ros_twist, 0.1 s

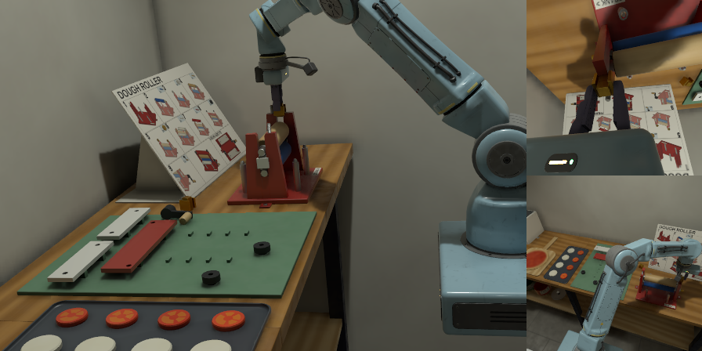R 544 -301 177, 2 0 -100, -2 100 0, 24. Base. Camera 189 1203 469, 25 -93 -29, -97 -23 -11

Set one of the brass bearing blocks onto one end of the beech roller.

twist: {linear: {x: 0.000, y: -0.001, z: -0.038}, angular: {x: 0.00, y: 0.00, z: 0.00}}
gripper: {position: 0.016}
cmd_vel: {linear: {x: 0.000, y: 0.000}, angular: {z: 0.00}}
